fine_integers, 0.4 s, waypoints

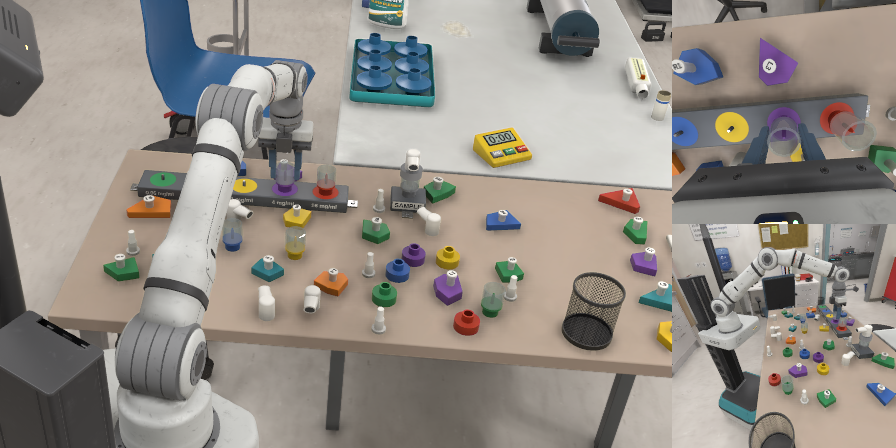R 711 231 71, 2 0 -100, 48 -88 1, 40. Base. Camera -646 -695 1109, 70 41 -58, 54 -84 5
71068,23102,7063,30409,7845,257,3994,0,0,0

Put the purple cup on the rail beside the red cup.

71102,23110,6990,30437,7711,60,5499,-18,-3,4
